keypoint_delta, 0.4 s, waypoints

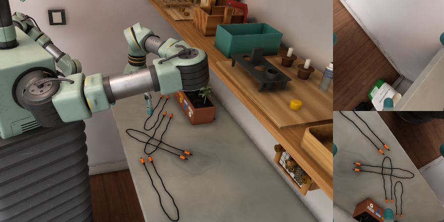R -66 615 973, 0 100 0, -65 0 76, 142, tips 0 -82 147, 71 41 147, -71 41 147. L -425 887 1474, -13 83 55, -19 -56 80, 142, tips 0 82 147, 71 -41 147, -71 -41 147. Base. Camera 1765, 4 56 83, 100 -7 0

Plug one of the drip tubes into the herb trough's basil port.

R500500500500500500500500500 L510507494473485488486488535t500488500i490506500m510506500
